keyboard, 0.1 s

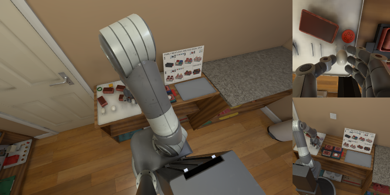R -112 721 444, 0 100 0, 95 0 31, 27, tips 0 -24 174, 30 22 177, 0 26 178, -30 22 177. Base. Camera 789, 0 84 55, 100 0 0

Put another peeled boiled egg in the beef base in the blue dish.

> d10 r9 w5 q3 x15
